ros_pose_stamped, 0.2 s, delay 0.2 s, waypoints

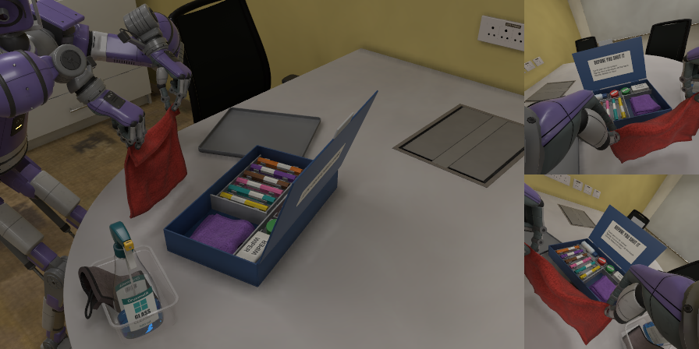R 506 -145 244, -4 7 -100, 99 10 -4, 0, tips 14 40 124, 17 56 125, 6 45 63, -10 43 56. L 505 49 244, -4 -33 -94, -100 2 3, 0, tips 16 -39 124, 16 -55 125, 7 -45 63, -10 -43 56. Base. Camera 1138 -1020 847, -29 78 -56, 95 32 -4
right_pose: {position: {x: 0.5064, y: -0.1450, z: 0.2443}, orientation: {x: -0.672, y: -0.739, z: -0.010, w: 0.037}}
right_gripper: {position: 0.0000}
right_thumb: {thumb_x: 0.0144, thumb_y: 0.0399, thumb_z: 0.1238}
right_index: {index_x: 0.0168, index_y: 0.0562, index_z: 0.1252}
right_middle: {middle_x: 0.0062, middle_y: 0.0447, middle_z: 0.0630}
right_ring: {ring_x: -0.0099, ring_y: 0.0427, ring_z: 0.0557}
left_pose: {position: {x: 0.5048, y: 0.0493, z: 0.2444}, orientation: {x: 0.692, y: -0.701, z: 0.107, w: 0.133}}
left_gripper: {position: 0.0000}
left_thumb: {thumb_x: 0.0162, thumb_y: -0.0388, thumb_z: 0.1238}
left_index: {index_x: 0.0164, index_y: -0.0547, index_z: 0.1246}
left_middle: {middle_x: 0.0066, middle_y: -0.0445, middle_z: 0.0629}
left_ring: {ring_x: -0.0101, ring_y: -0.0428, ring_z: 0.0558}
base: {forward: 0.0000, left: 0.0000, turn_left: 0.000}

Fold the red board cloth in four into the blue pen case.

right_pose: {position: {x: 0.5197, y: -0.0983, z: 0.2540}, orientation: {x: -0.686, y: -0.727, z: -0.020, w: 0.027}}
right_gripper: {position: 0.0002}
right_thumb: {thumb_x: 0.0175, thumb_y: 0.0565, thumb_z: 0.1176}
right_index: {index_x: 0.0198, index_y: 0.0379, index_z: 0.1174}
right_middle: {middle_x: 0.0061, middle_y: 0.0445, middle_z: 0.0637}
right_ring: {ring_x: -0.0099, ring_y: 0.0428, ring_z: 0.0556}
left_pose: {position: {x: 0.5178, y: 0.0968, z: 0.2550}, orientation: {x: 0.695, y: -0.698, z: 0.107, w: 0.133}}
left_thumb: {thumb_x: 0.0168, thumb_y: -0.0559, thumb_z: 0.1168}
left_index: {index_x: 0.0192, index_y: -0.0388, index_z: 0.1177}
left_middle: {middle_x: 0.0066, middle_y: -0.0446, middle_z: 0.0629}
left_ring: {ring_x: -0.0101, ring_y: -0.0419, ring_z: 0.0564}
base: {forward: -0.0005, left: 0.0000, turn_left: 0.000}
